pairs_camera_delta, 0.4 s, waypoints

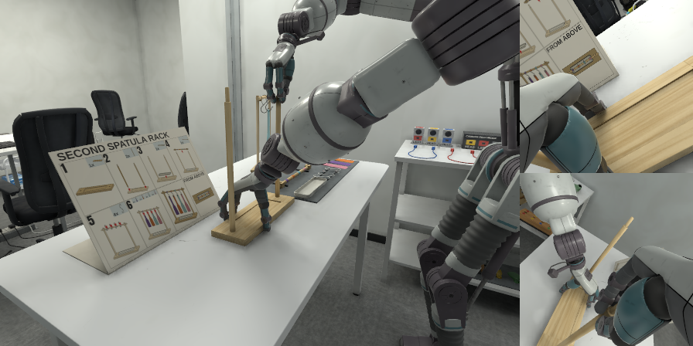R 65 -243 952, 0 95 30, -57 25 -79, 7, tips 22 44 152, 33 67 154, 8 76 156. L -38 139 886, 0 95 32, 88 16 -46, 107, tips 21 6 153, 30 -123 156, 6 -120 155. Base. Camera 420, -1 -95 -30

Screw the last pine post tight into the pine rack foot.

R: position x=-2 y=+1 z=+2 rotation rx=+0.0 ry=-27.2 rz=-8.8 grip=+26 thumb thumb_x=+0 thumb_y=-10 thumb_z=+1 index index_x=+0 index_y=+21 index_z=+0 middle middle_x=+1 middle_y=+11 middle_z=-2 | L: position x=+1 y=+6 z=+1 rotation rx=-0.6 ry=+0.5 rz=-1.0 grip=-15 thumb thumb_x=-3 thumb_y=-18 thumb_z=+2 index index_x=-1 index_y=+4 index_z=+1 middle middle_x=+0 middle_y=+7 middle_z=+1 | base forward=+0 left=+0 turn_left=+0.0
